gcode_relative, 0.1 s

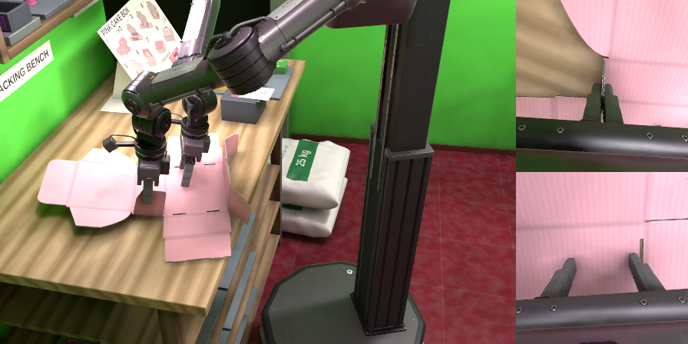R 449 -41 847, 26 0 -97, 0 -100 0, 70. L 538 109 894, 17 0 -99, -4 -100 -1, 3. Base. Camera 433 1208 1710, -11 -81 -57, -99 15 -2

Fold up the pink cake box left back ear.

T1 G91 G1 X0.0 Y0.0 Z0.0 A0.0 B0.0 C0.0 S70.0
T2 G91 G1 X-11.1 Y0.8 Z0.2 A-0.2 B-1.1 C-0.2 S0.5
